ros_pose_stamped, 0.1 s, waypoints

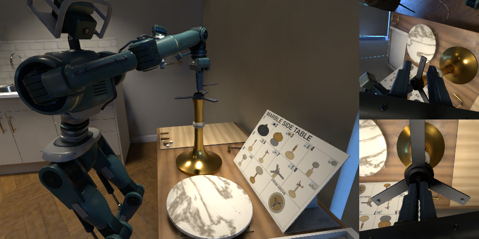R 511 78 387, 2 -2 -100, -36 93 -3, 5. L 340 153 484, 13 -70 -70, -11 69 -71, 26. Base. Camera 496 -785 559, -8 93 -35, 100 8 -4
right_pose: {position: {x: 0.5105, y: 0.0781, z: 0.3872}, orientation: {x: -0.184, y: 0.983, z: -0.013, w: 0.010}}
right_gripper: {position: 0.0045}
left_pose: {position: {x: 0.3396, y: 0.1534, z: 0.4844}, orientation: {x: -0.078, y: 0.919, z: -0.383, w: 0.039}}
left_gripper: {position: 0.0258}
base: {forward: 0.0000, left: 0.0000, turn_left: 0.000}

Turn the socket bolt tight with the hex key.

right_pose: {position: {x: 0.5104, y: 0.0795, z: 0.3842}, orientation: {x: -0.231, y: 0.973, z: -0.012, w: 0.011}}
right_gripper: {position: 0.0000}
left_pose: {position: {x: 0.3396, y: 0.1534, z: 0.4844}, orientation: {x: -0.078, y: 0.920, z: -0.383, w: 0.038}}
base: {forward: 0.0001, left: -0.0001, turn_left: 0.001}
